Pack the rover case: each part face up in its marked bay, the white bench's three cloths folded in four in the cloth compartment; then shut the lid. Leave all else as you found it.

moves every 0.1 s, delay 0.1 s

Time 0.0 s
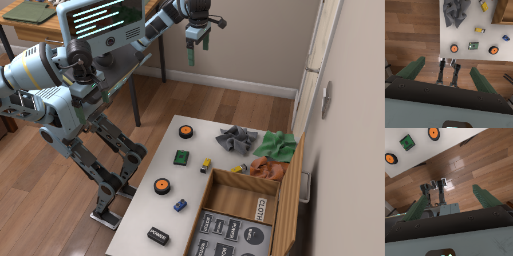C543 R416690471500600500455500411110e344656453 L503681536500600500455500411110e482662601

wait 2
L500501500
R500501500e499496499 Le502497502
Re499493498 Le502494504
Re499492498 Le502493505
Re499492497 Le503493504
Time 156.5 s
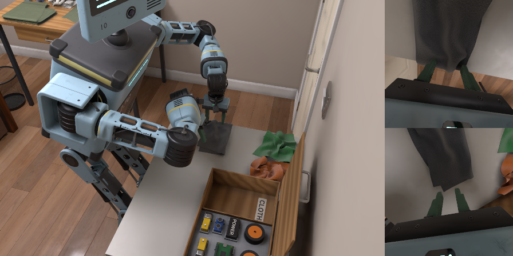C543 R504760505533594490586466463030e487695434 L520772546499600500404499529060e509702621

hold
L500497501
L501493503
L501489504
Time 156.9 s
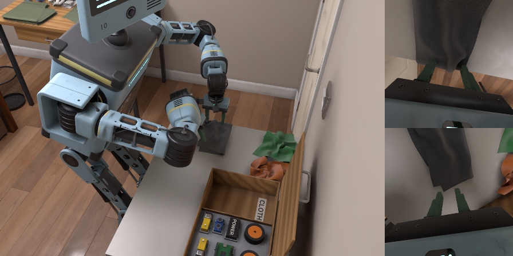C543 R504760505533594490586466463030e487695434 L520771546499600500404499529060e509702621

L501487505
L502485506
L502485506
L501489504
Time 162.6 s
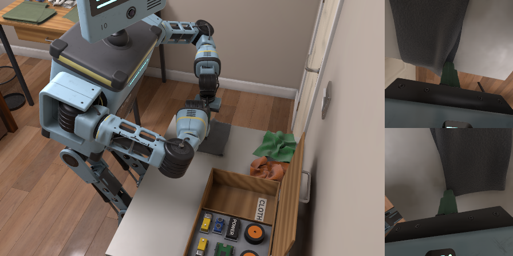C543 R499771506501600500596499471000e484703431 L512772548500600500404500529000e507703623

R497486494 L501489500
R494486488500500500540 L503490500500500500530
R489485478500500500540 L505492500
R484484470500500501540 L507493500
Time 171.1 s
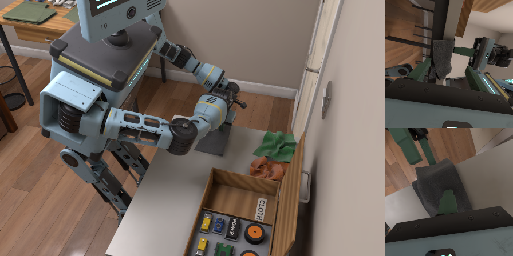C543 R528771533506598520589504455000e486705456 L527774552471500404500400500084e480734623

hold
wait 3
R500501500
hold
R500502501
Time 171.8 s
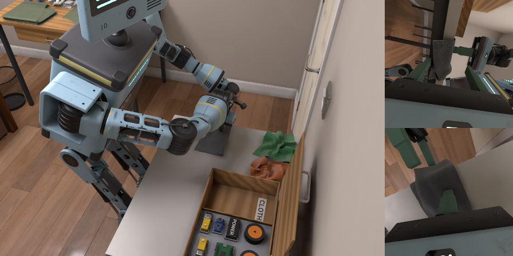C543 R528772533506598520589504455000e486706456 L527774551471500404500400500084e480734623

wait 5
L500500500500500500484
hold
hold
hold
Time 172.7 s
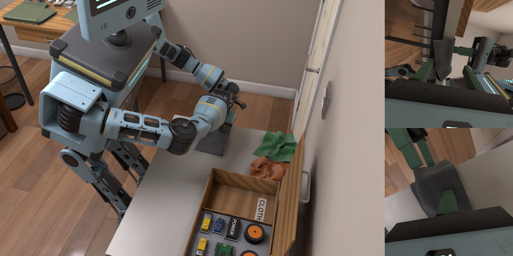C543 R528772533506598520589503455000e486706456 L527774551471500404500400500068e480734623

L501500501500500500490
L502500503
L502500505500500500488
L502500506
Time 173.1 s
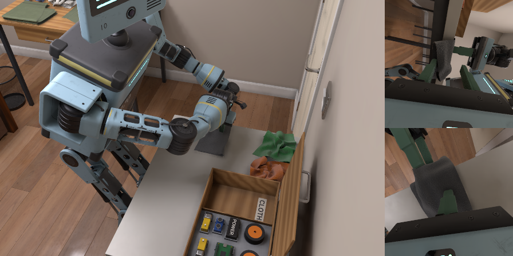C543 R528772533506598520589503455000e486706456 L527774552471500404500400500051e480734623

L501500504
hold
hold
L500500500500500500488
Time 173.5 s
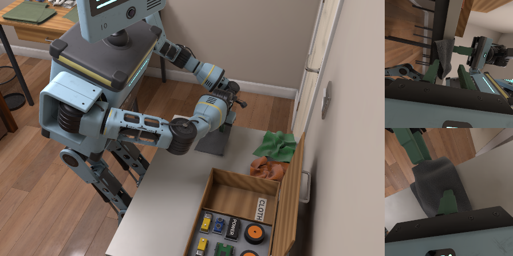C543 R528772533506598520589503455000e486706456 L527774554471500404500400500046e480733624

hold
hold
hold
L500501499500500500490
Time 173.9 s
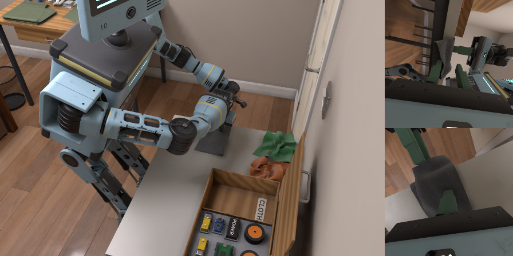C543 R528772533506598520589503455000e486706456 L527774554471501404500400500034e480733624

L500501497
L499500495
L498500494
L498500496
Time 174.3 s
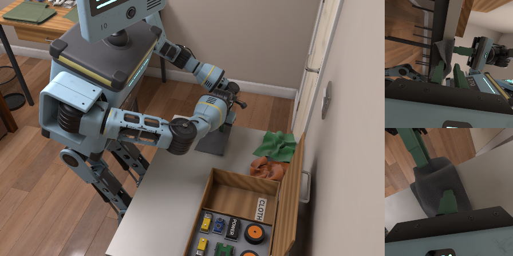C543 R528772533506598520589503455000e486706456 L527774552471501404500400500024e480734623

L499500497
hold
hold
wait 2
L500499499500500500483
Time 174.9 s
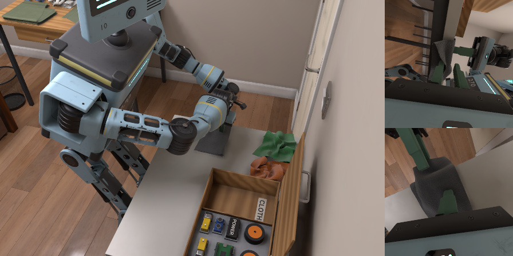C543 R528772533506598520589503455000e486706456 L527774551471501404500400500024e480734623

L500498498
hold
L500499499
hold
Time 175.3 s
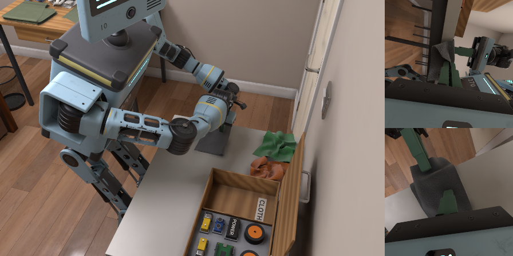C543 R528772533506598520589503455000e486706456 L526774550471501404500400500003e479734623

hold
hold
L498500501
L496500501
L495500501
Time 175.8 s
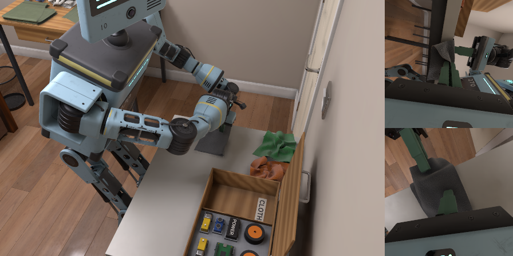C543 R528772533506598520589503455000e486706456 L526773550471501404500400499003e479734624

L494500502
L493501502
L493500502
L493500502e492502502
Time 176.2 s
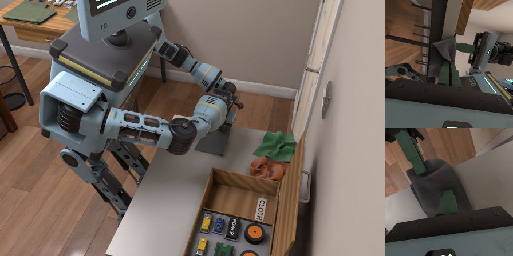C543 R528772533506598520589503455000e486706456 L523773551471501404500400500003e477733626

L493500503e490503501
L493500502
L492501502
L492501502
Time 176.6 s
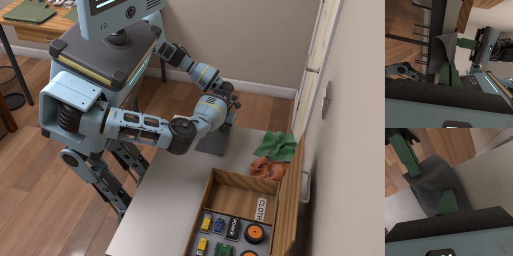C543 R528772533506598520589504455000e486705457 L519773552471501404500400500003e473734627

L493500502
L493500503
L492500503
L493500502
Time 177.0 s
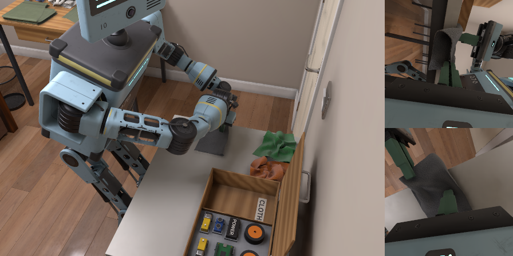C543 R528772533506598520589504455000e486705457 L516773553471501404500400499003e470733629

L493500502
L493500502
L494500502
hold
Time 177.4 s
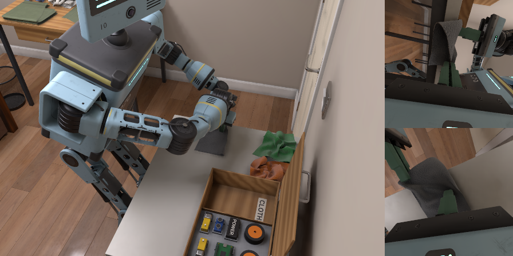C543 R528772533506598520589503455000e486705457 L513773554471501404500400500003e468732631

hold
L500500500
hold
L500500500500500500495
hold
L500500499
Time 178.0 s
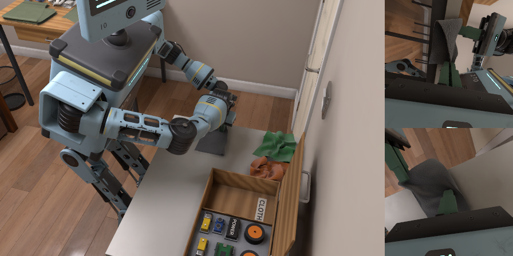C543 R528772533506598520589503455000e486705457 L513773554471500404500400500002e468732631

hold
L499501499
hold
L500500500
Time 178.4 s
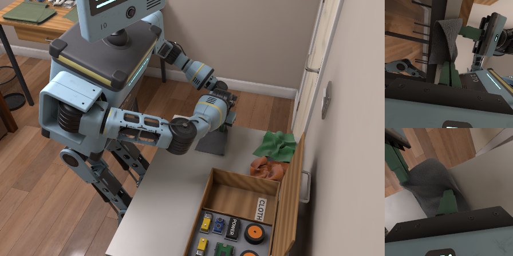C543 R528772533506598520589503455000e486705457 L512773554471501404500400500002e468732631

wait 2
L502500501
L504500501
L507499502
L509499503
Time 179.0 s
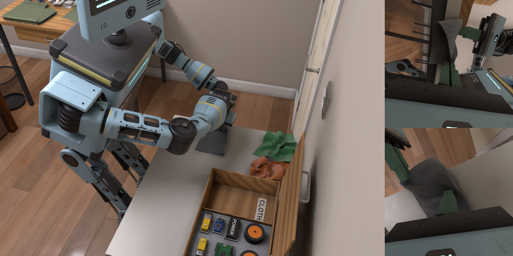C543 R528772533506598520589503455000e486705457 L514773554471500404500400500002e469732631

L509500503
L508500502
L509499502
L509499502
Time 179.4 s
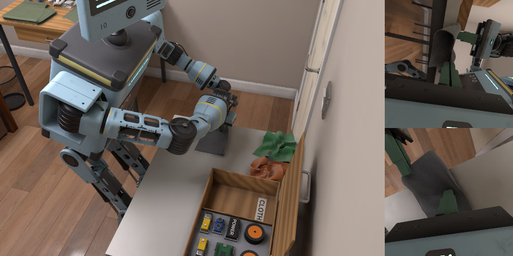C543 R528772533506598520589503455000e486705457 L517773555471500404500400500002e471733629

L509500503
L509500502
L509500502
L509500502
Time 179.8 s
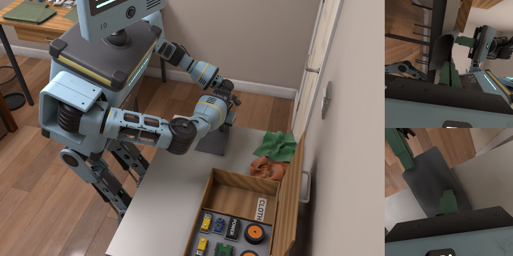C543 R528772533506598520589503455000e486705457 L521773556471500404500400500002e474733627

L507501502
L505500502
hold
L501500500
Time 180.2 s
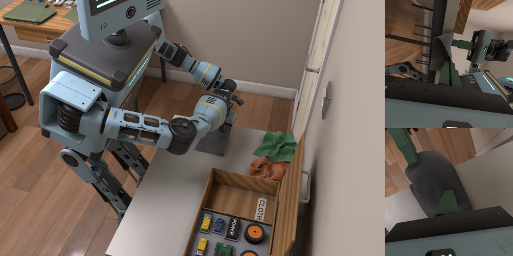C543 R528772533506598520589503455000e486705457 L524773557471501404500400500002e476734626

L501500500
hold
hold
L500500501500500500540
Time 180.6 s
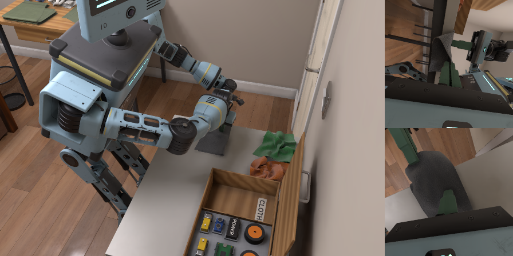C543 R528772533506598520589503455000e486705457 L524773557471501404500400500002e476734626

L500500501500500500540
L500500500500500500540
L500500500500500500540
L500500500500500500540
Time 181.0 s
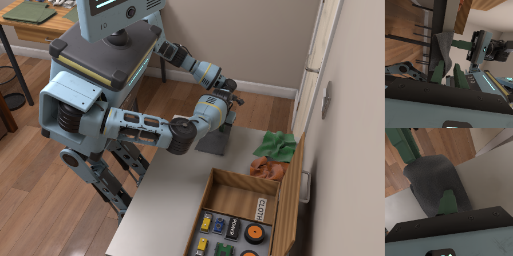C543 R528772533506598520589503455000e486705457 L524773557471501404500400499039e476734626

L500500500500500500540
L500500500500500500539
hold
hold
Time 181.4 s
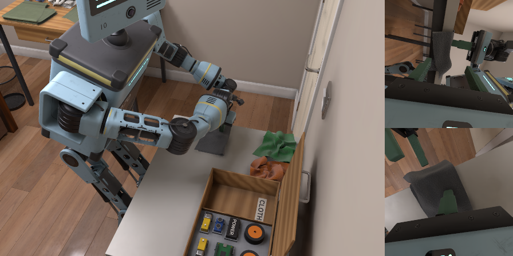C543 R528772533506598520589503455000e486705457 L524773557471501404500400499096e476734626

hold
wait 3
L501501499
L502503499
L502504498
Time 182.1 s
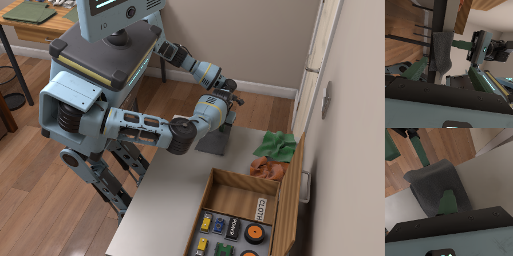C543 R528772533506598520589503455000e486705457 L524773557471501404500400499099e476734625

L501503497
L500502494
L499501492
L498500492
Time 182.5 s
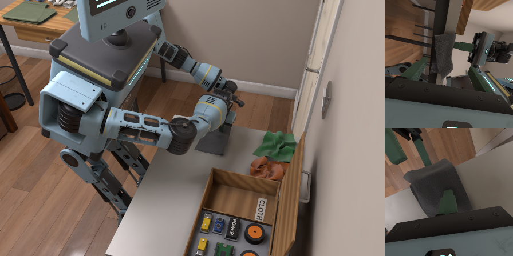C543 R528772533506598520589503455000e486705457 L524774554471501404499400500099e476735624

L497501492e500500501
L497501491
L498500492
L499500494
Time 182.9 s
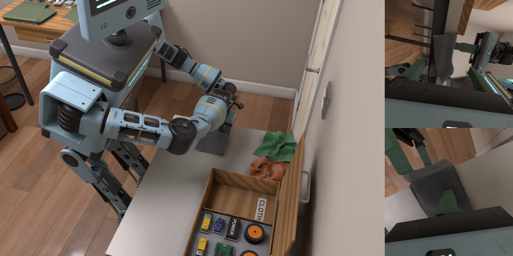C543 R528772533506598520589503455000e486705456 L523774551471501404500400499099e476735624

L499500496
L499500498
L500500499
hold
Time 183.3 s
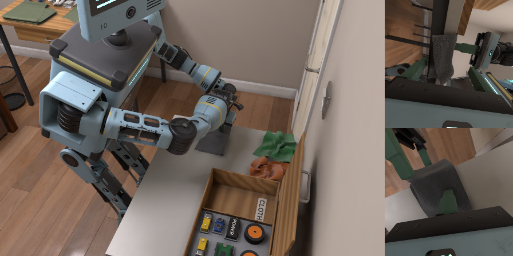C543 R528772533506598520589503455000e486705456 L523774549471501404500400499099e476736624

hold
hold
L500500500500500500485
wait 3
L500500501500500501492
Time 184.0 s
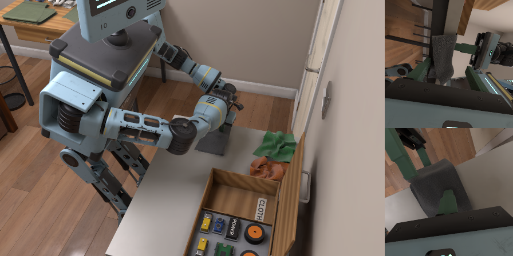C543 R528772533506598520589503455000e486705456 L523774549471501404500400499084e476736624

L501500503
L502500505500500500491
L503500507
L502500508500500500489
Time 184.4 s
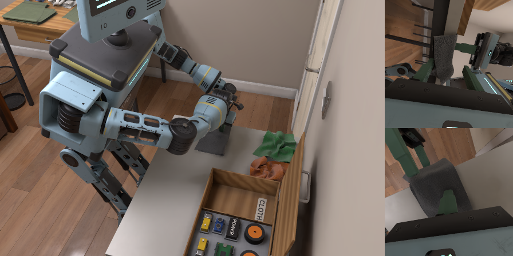C543 R528772533506598520589503455000e486705456 L523774551471501404500400499067e476735624

L502500508
L502500508500500500487
L502500506
L502500505500500500484
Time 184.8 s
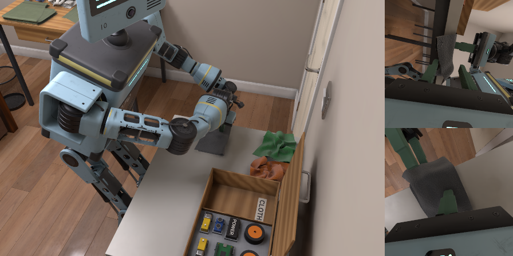C543 R528772533506598520589503455000e486705456 L524774554471501404500400499043e476735625

hold
L501499502
hold
hold
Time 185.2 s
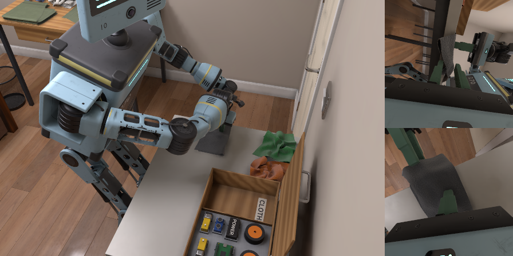C543 R528772533506598520589503455000e486705456 L525774556471501404500400499028e477734625

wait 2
L499501498
L499502495
L498501494
L498500494
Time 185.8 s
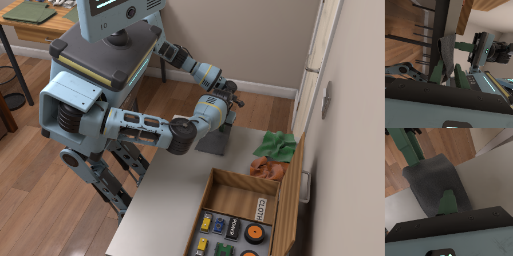C543 R528772533506598520589503455000e486705456 L524774554471501404500400499028e476735624

L498500494
L499499493500500500486
L499499494
L499499496
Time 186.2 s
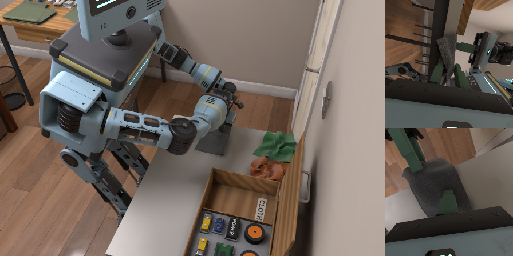C543 R528772533506598520589503455000e486705456 L523774552471501404500400499014e476735624

hold
hold
hold
L501500499500500500512
L503500497
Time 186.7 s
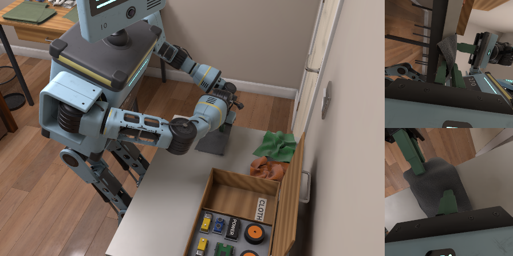C543 R528772533506598520589503455000e486705456 L523774551471501404500400499014e476735624

L506500496
L507500496
L509500496
L510500497
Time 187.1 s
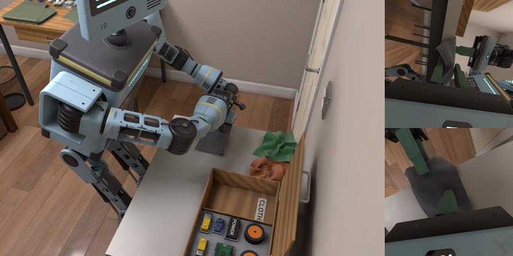C543 R528772533506598520589503455000e486705456 L526774549471501404500400499026e478736622

L509499497
L508499497
L507497498
L504497500
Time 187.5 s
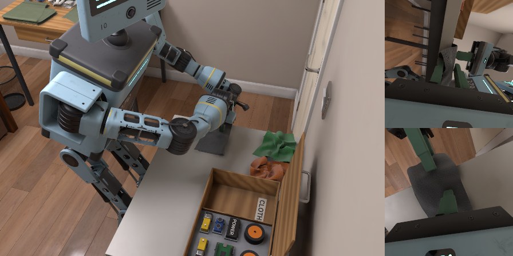C543 R528772533506598520589503455000e486705456 L530773548471501404500400499026e481736619

L502498500
hold
hold
hold
L500501504500500500538
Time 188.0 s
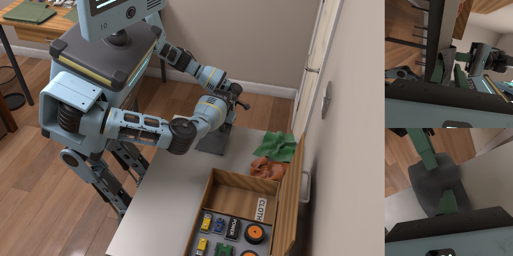C543 R528772533506598520589503455000e486705456 L530772548471501404500400499026e481736619

L499502508e501496504
L499502512
L499502515
L498503517
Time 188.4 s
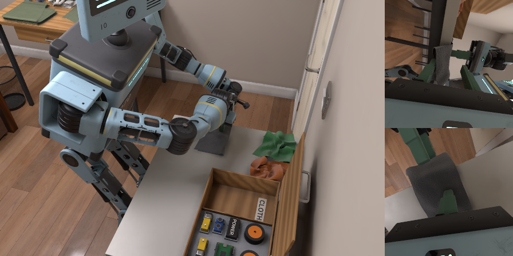C543 R528772533506598520589503455000e486705457 L530773553471501404500400499064e481735621

L498503517
L498502514
L499502509
L500501504
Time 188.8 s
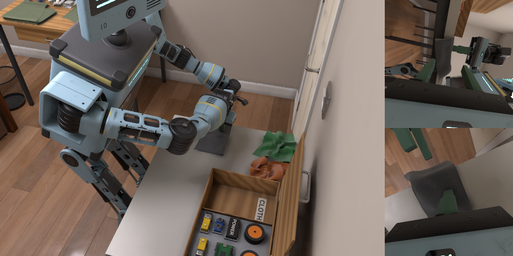C543 R528772533506598520589503455000e486705456 L529774559471501404500400499064e480734623

hold
L500500500
hold
hold
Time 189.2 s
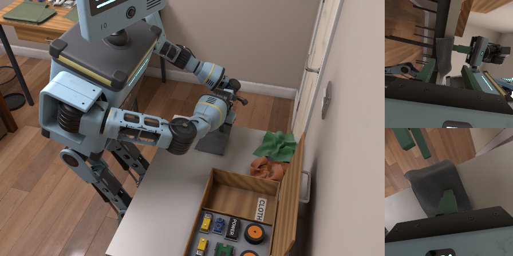C543 R528772533506598520589503455000e486705456 L529774559471501404500400499064e480734623

hold
hold
hold
R499502499
R499502498
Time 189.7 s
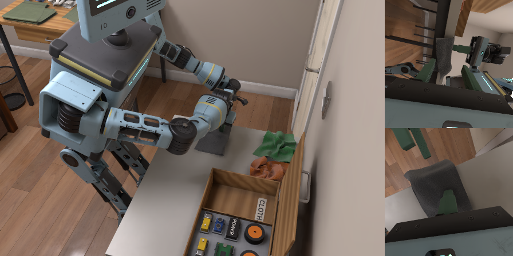C543 R528772533506598520589503455000e486705456 L529774559471501404500400499064e480734623

R499502497
R499502496500500500500
R499502494
R498502493
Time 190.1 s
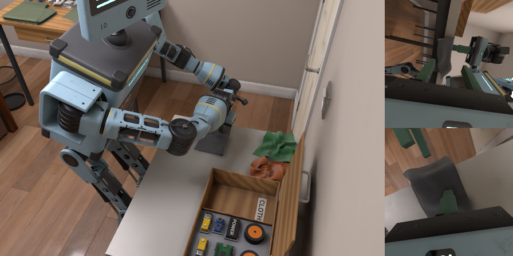C543 R528772532506598520589503455000e486706455 L529774559471501404500400499064e480734623

R498502494
R498502494
R498502494
R499502494
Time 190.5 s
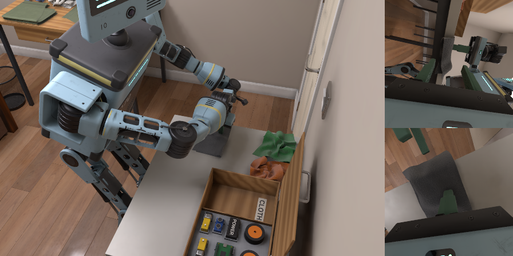C543 R527772529506598520589503455000e486706452 L529774559471501404500400499064e480734623

R499502495
R499502496
hold
hold
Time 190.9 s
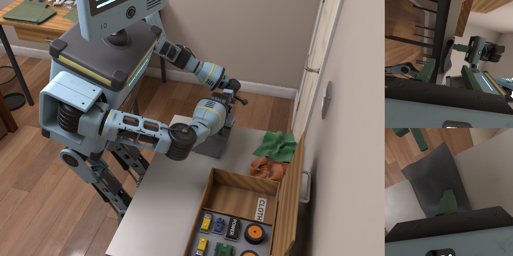C543 R527772528506598520589503455000e486706450 L529774559471501404500400499064e480734623

hold
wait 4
L500500498500500500496
L499500496
L498500492
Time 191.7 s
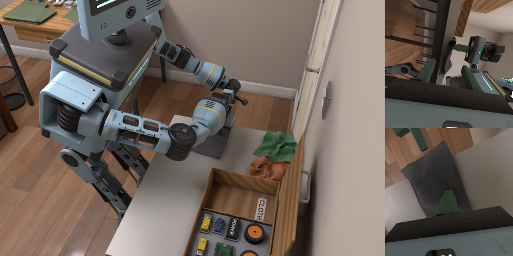C543 R527772528506598520589503455000e486706450 L529774558471501404500400499060e480734622

L498500488
L498500486499500500500
L497500486
L498500486
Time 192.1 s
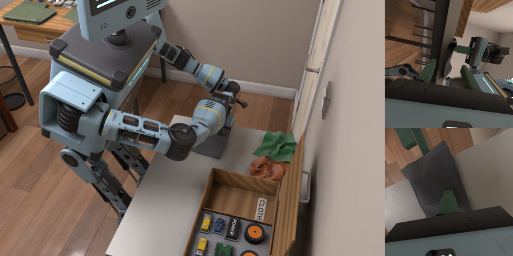C543 R527772528506598520589503455000e486706450 L528774552471500404500400500060e479736621

L498500488
L498500491
L499500494
hold
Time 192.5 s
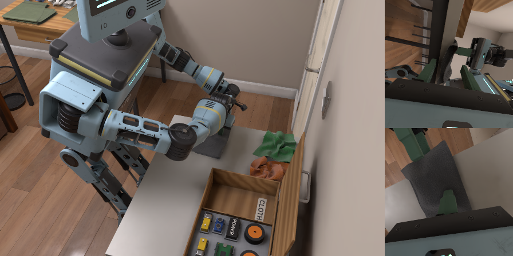C543 R527772528506598520589503455000e486706450 L527774548471500404500400500060e479737620

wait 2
L500500500500500500486
hold
L500500499
hold
